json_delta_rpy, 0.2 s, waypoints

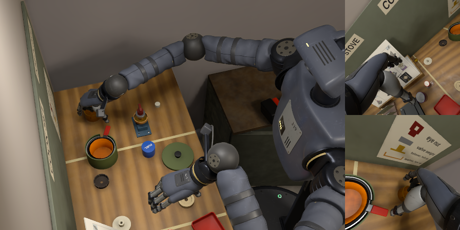R 716 -281 84, 0 -1 -100, 91 -41 0, 61, tips 15 -5 125, 15 99 126, 6 44 74, -10 40 65, -22 40 58. L 480 185 329, 0 0 -100, -100 0 0, 96, tips 15 12 123, 21 -106 124, 4 -106 125, -13 -107 122, -28 -104 102. Base. Camera 561 717 1425, -8 -58 -81, -99 12 1

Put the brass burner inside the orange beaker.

{"right": {"position": {"x": 5.3, "y": -40.0, "z": -10.2}, "rotation": {"roll": -0.1, "pitch": -0.2, "yaw": 0.0}, "grip": 0.64, "thumb": {"thumb_x": -0.1, "thumb_y": 0.0, "thumb_z": 0.0}, "index": {"index_x": 0.1, "index_y": -0.1, "index_z": 0.0}, "middle": {"middle_x": 0.0, "middle_y": 0.3, "middle_z": 0.4}, "ring": {"ring_x": 0.0, "ring_y": 0.8, "ring_z": 0.7}, "little": {"little_x": 0.0, "little_y": 0.1, "little_z": 0.3}}, "left": {"position": {"x": -0.1, "y": 0.1, "z": -0.1}}}
